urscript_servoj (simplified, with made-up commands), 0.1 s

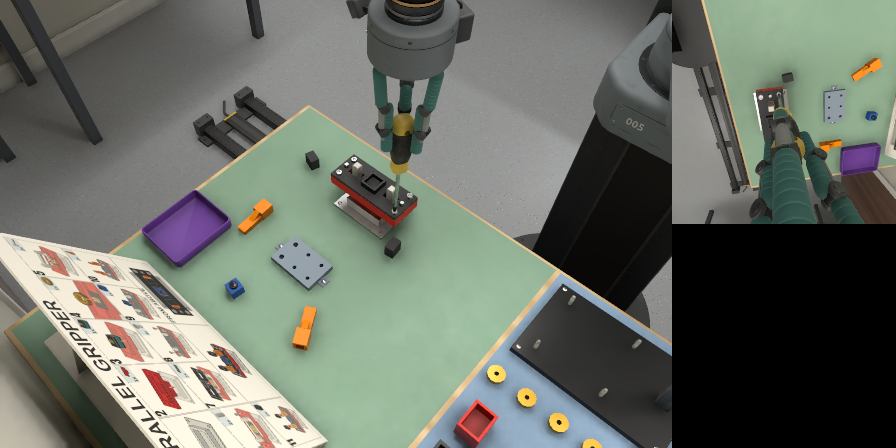R joints -24 82 23 98 -18 69 156, 396 -244 235, 1 0 -100, 80 59 1, 31. Torso joints 754. Base. Camera 840 80 809, -40 -41 -82, -69 73 -3
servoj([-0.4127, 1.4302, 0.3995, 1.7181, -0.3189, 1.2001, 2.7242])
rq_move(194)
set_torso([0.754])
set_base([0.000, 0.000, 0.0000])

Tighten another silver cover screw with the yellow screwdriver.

servoj([-0.3919, 1.4011, 0.3867, 1.7250, -0.3323, 1.2107, 2.4901])
rq_move(211)
set_base([0.000, 0.000, -0.0001])
